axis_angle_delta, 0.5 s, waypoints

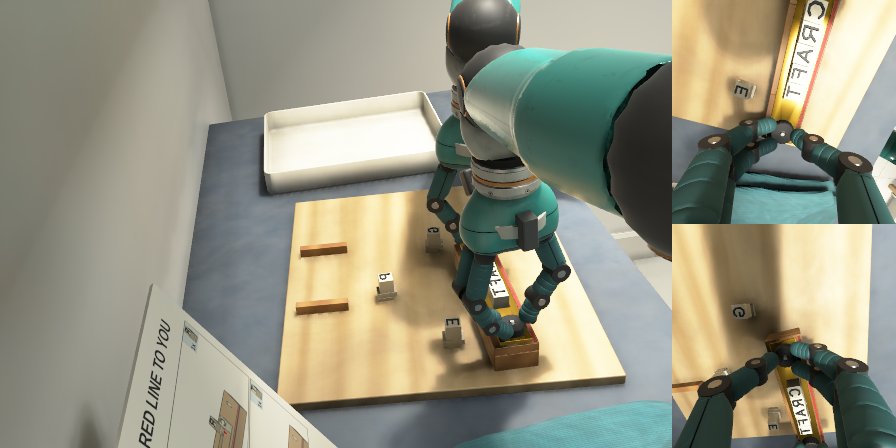R 451 -75 67, 6 1 -100, -100 3 -6, 12, tips 0 -14 145, 12 15 146, -12 15 146. L 423 78 66, -4 -2 -100, -94 -35 5, 13, tips 0 15 145, 12 -16 147, -12 -14 146. Base. Camera 485 659 526, 15 -85 -51, -99 -10 -11

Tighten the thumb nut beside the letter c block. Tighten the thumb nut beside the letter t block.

right position: 0.0 -0.2 -0.6; rotation: 0.00 0.01 -1.00 63.4; gripper: 0.0; thumb: 0.0 0.7 -0.2; index: 0.0 -0.5 -0.1; middle: 0.0 -0.5 -0.1
left position: 0.0 0.1 -0.5; rotation: 0.01 0.00 -1.00 63.6; gripper: 0.0; thumb: 0.0 -0.5 -0.2; index: 0.0 0.5 -0.2; middle: 0.0 0.4 -0.1
base: 0.0 0.0 0.0
